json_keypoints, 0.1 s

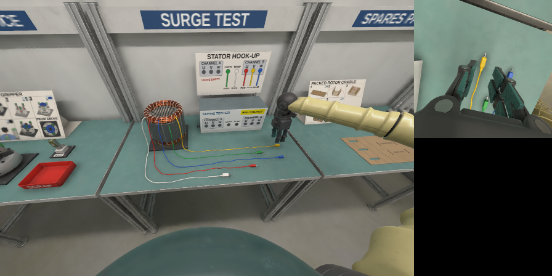R 699 -457 84, 0 -17 -98, -100 -2 0, 36. Camera 133 -6 630, 73 -4 -68, -6 -100 0
{"arm": {"points": [698.5, -435.7, 202.5, 727.0, -456.0, 84.4, 671.1, -457.1, 84.3]}}

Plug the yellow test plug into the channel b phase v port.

{"arm": {"points": [699.8, -435.4, 190.9, 728.3, -455.7, 72.8, 672.4, -456.8, 72.7]}}
